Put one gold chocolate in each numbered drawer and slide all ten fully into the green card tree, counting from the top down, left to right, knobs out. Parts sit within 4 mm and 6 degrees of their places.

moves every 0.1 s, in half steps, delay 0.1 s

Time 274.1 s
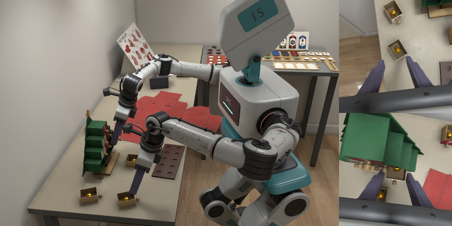C531 R439689523466594504513500599056e487637590 L465689453466594505514500599056e550628407

R541500497 L502500513
R545500505 L503500516
R538502513 L501502517
R527506526e504494533 L501502523
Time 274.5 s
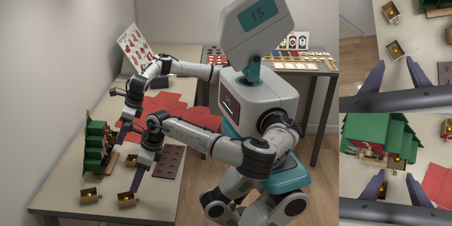C531 R446689522465594504513500599056e487637592 L466689455466594505514500599056e549628408

R516508535e504498537 L502502532
R505504529500502500500 L502502539
R496502518 L503502541
R487500508 L504504544
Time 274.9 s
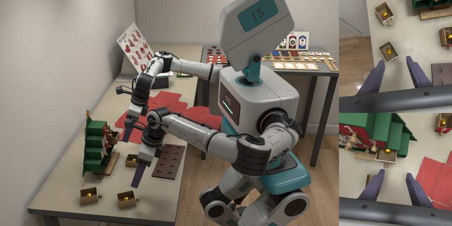C531 R450690529465594504514500599056e488637599 L466690462466594505514500599056e546627410

R482500504 L502504543
R478500503 L502504543e480488521
R475500504 L502502543e482486521
R476500502 L504502544e480490523
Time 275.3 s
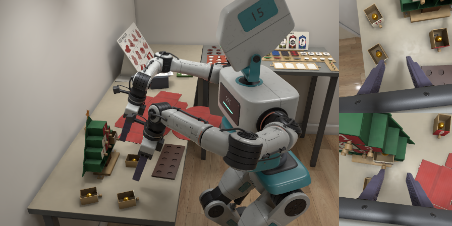C531 R446690530466594505514500599056e488637599 L466690471466594505514500599056e542625414

R480502502 L503502547e479492525
R487500502500500500500 L503502547
L503502547
R506496500 L503504547
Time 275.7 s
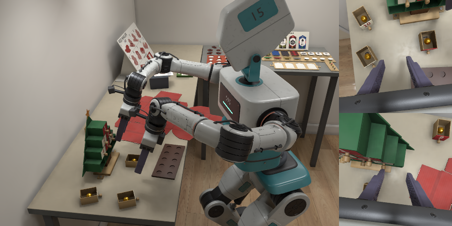C531 R442691530466594505514500599056e488638598 L467691481466594505514500599056e537623420

R516492503 L503504547
R521486524 L504504546
R517480550 L502504545
R504480575 L502504545e481492532
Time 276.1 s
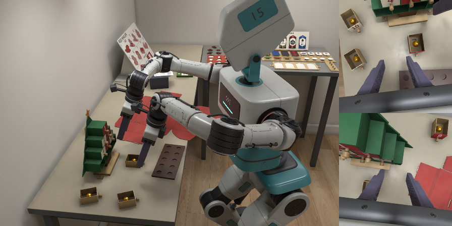C531 R445689532465594505514500599056e488637601 L468692492466594505514500599056e532622426

R486482590 L501504540e483490530
R460492588501498498500 L502506537
R436504576 L501508534
R423518565 L500508532
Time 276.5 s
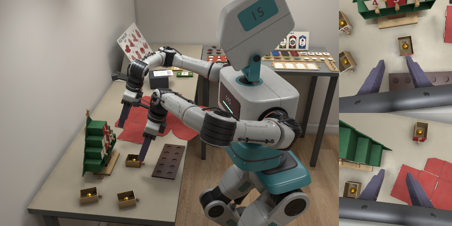C531 R442685550465594504513501599056e492637616 L468693501466594505514500599056e528621433

R419524559 L499508527
R419528559e502512507 L499506523
R420530555e497510497 L498508518
R432532547e496514494 L498508512
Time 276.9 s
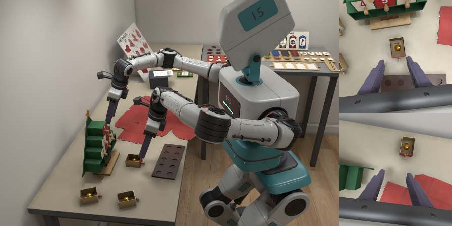C531 R424690564467594504513500599056e493641619 L468695507466594505514500599056e525621438

R447532533499498502500 L496510507
R464532519 L496512505
R478528509 L497510503
R489516502502500501500 L497506501
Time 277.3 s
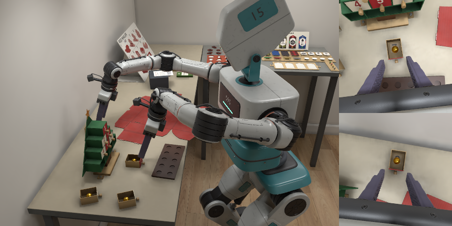C531 R412697572466594504512501599056e492644617 L467697509466594505514500599056e524622439

hold
R501500498
hold
L500500500500502500494
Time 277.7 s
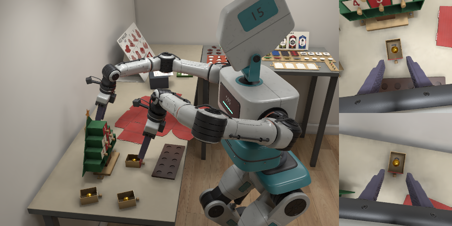C531 R411699572466594504512500599056e491645616 L467698509466594505514500599056e524623440

L498500499498508499500
L496498501497518497500
L492498504494536494500
L490498505490550492500e494510506
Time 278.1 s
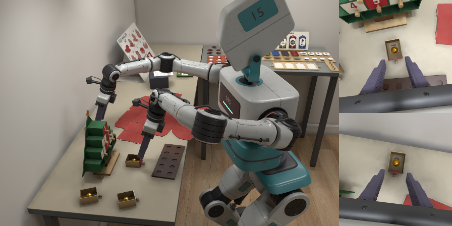C531 R411699572466594504512500599056e491645616 L466697509468594506521501598050e523623439

L488498504488558492500e490512511
L489496502486562491500e487516514
R500500500 L489498502486564491500e485518520
L489500502488564492500e486516523
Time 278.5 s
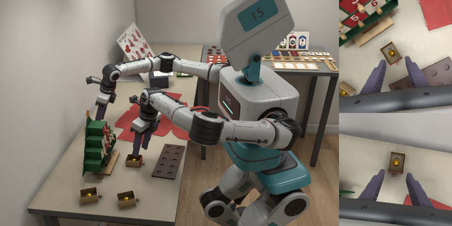C531 R411699572466594504512500599056e491645617 L464697510477597509559506580050e521626441

L487498502488564492500e487512527
L487496500488564492500
L489496502486564491500
L487498502486564491500
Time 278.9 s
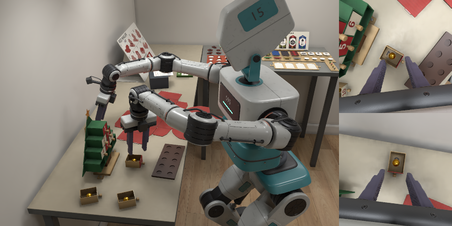C531 R411699572466594504512500599056e491645617 L461696510489599509590506543050e518630447

L487498500488562492500
L487496500489556494500
L490498499491542495500
L494500500494528498500
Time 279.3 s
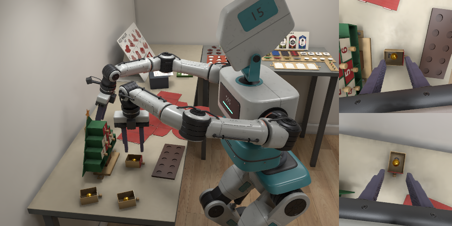C531 R411699572466594504512500599056e491645617 L459695510498600502600502498050e515633457

L496500499498514499500
hold
hold
hold
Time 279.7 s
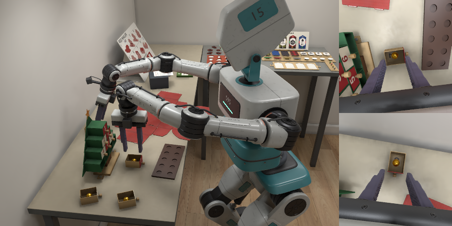C531 R411699572466594504512500599056e491645617 L458695510500600500599500485050e514633460

L502498501501488503506e503492492
L506498500505476504500
L511498499508460507500
L513498500510446508500e513486456
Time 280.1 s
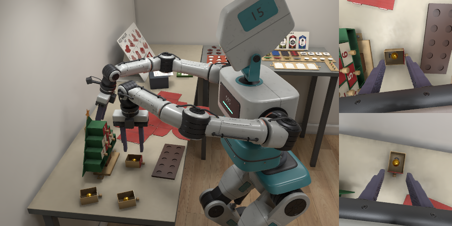C531 R411699572466594504512500599056e491645617 L459695510498600502600502498056e515632458

L515498499512438508500e516482453
L515498499514434509500e518482453
L515498499514434509500
L513496498514434509500
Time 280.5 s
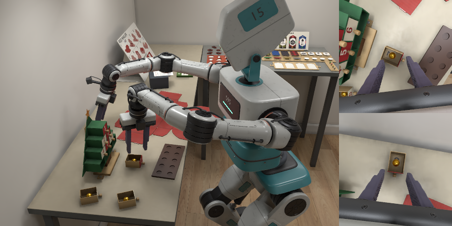C531 R411699572466594504512500599056e491645617 L462695510488599508590508544056e518629448

L513498498514432509500
L514500496514432509500
L514500496514432509500e517478480
L514502496514434509500e516474489
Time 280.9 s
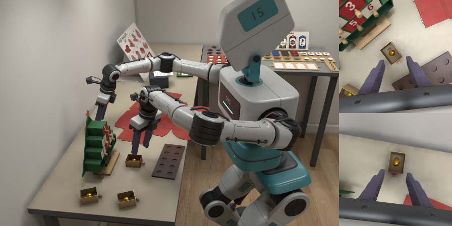C531 R411699572466594504512500599056e491645617 L465695509475597509556507582056e522626441

L512504496512440508500
L508508496511450506500
L503514497508468503500
L498516499504484501500
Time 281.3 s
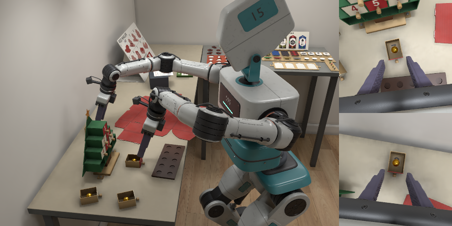C531 R411699572466594504512500599056e491645617 L467696509467594505518501598056e524621439

L497512501
hold
hold
hold
L498512499
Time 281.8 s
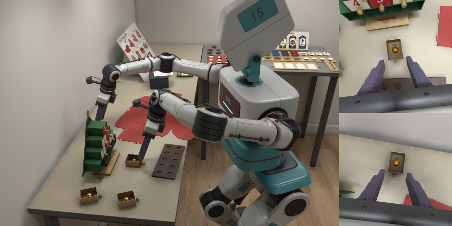C531 R411699572466594504512500599056e491645617 L467698509466594505514500599056e524622440

L494524500
L487540502
L482548502500502500497
L486544504500502500496e489518509
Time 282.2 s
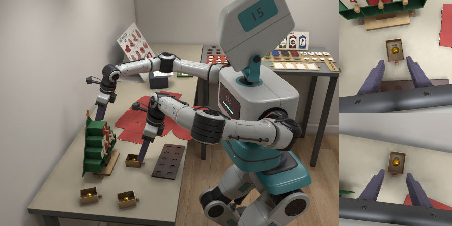C531 R411699572466594504512500599056e491645617 L465703509466594505514500599056e522625440

L491528503
L496514501
L498508499500500500497
hold
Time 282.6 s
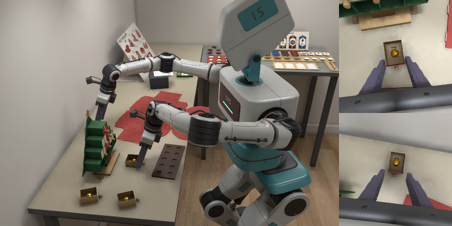C531 R411699572466594504512500599056e491645617 L463710509466594505515500599052e520628442

L499500502500500500497
hold
L500500500500500500497
hold
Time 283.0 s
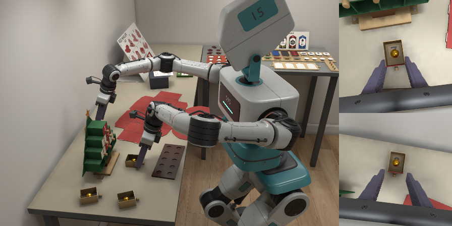C531 R411699572466594504512500599056e491645617 L463710509466594505515500599046e520628442

hold
L500498500500500500496
L500494500500500500509
L500488500
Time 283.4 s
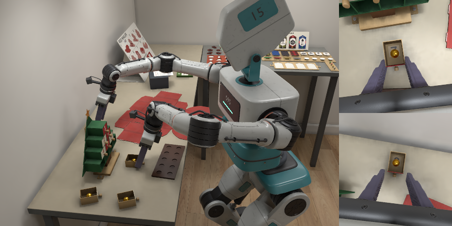C531 R411699572466594504512500599056e491645617 L463710509466594505515500599045e520628442

L499486497
L496484494
L491484484500502500500
L483482475
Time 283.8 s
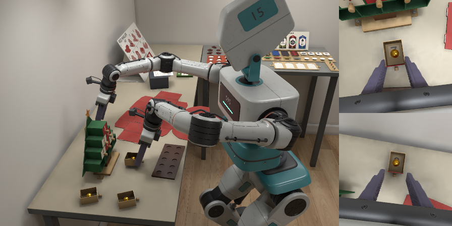C531 R411699572466594504512500599056e491645617 L462707509466594505515500599046e521627441

L476482464500504500500
L470482456500504500500
L467482449500506500500
L464480445500506500500
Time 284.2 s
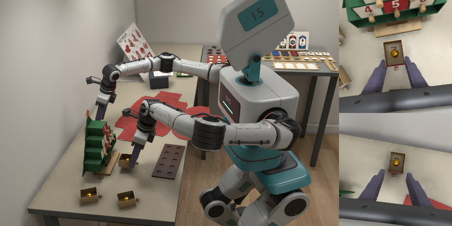C531 R411699572466594504512500599056e491645617 L457703500467594506518500598046e523628437

L462482449499504502500e510500482
L465486459499504502500e505498491
L469488473
L474492483500502500500
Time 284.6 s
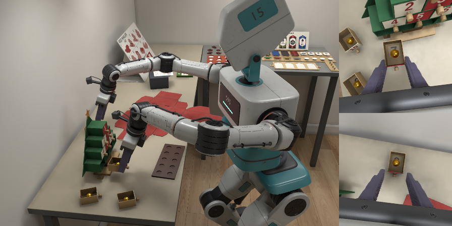C531 R411699572466594504512500599056e491645617 L449699490467594507522500598046e525628433

L482498492
L487500500
L493500502
hold
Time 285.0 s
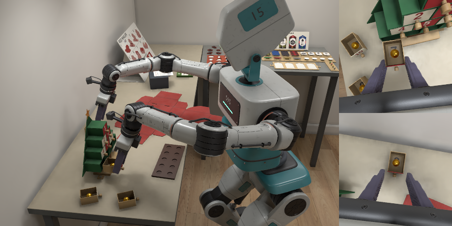C531 R411699572466594504512500599056e491645617 L445698489467594508523500597046e524629434

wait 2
L497498503
L494496504
L492496504
L490498499
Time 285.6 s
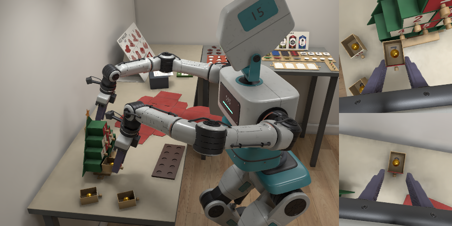C531 R411699572466594504512500599056e491645617 L445698489467594508523500597046e523630435

L491500497
L491500497
hold
hold
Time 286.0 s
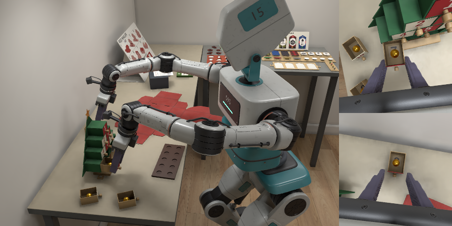C531 R411699572466594504512500599056e491645617 L442698489467594508523500597046e523630436

L500500500
hold
L497500501
L494500504500496500500
L489500507500492500500
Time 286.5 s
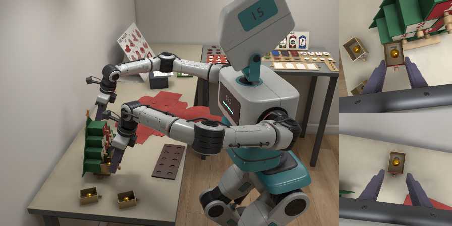C531 R411699572466594504512500599056e491645617 L442698489467594507522500597046e522630436

L482500509500490500500
L478500508500490500500
L477500507500494500500
L475500504500496500500
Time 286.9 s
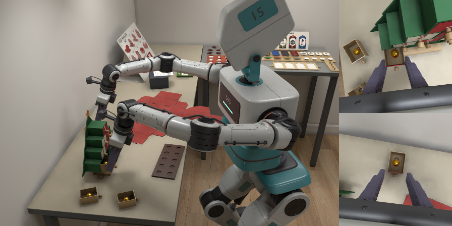C531 R411699572466594504512500599056e491645617 L438698491466594505516500599046e520631440

L482502502
L491500503500500500510
L496500501
L497500501
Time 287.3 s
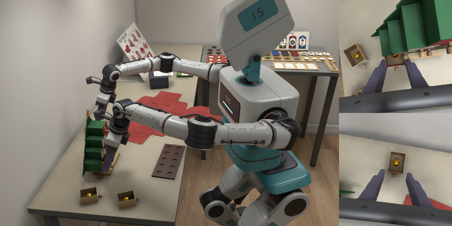C531 R411699572466594504512500599056e491645617 L435698491467594505515500599046e518632444

hold
hold
hold
L504500499
L523500495
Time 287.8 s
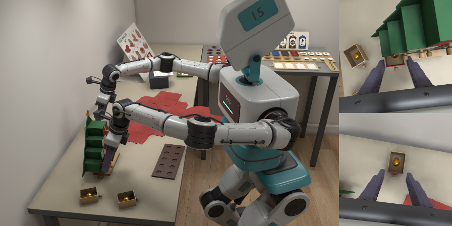C531 R411699572466594504512500599056e491645617 L435698491467594505515500599056e518632444

L539500490e520482465
L542502482
L534504475
L517506468
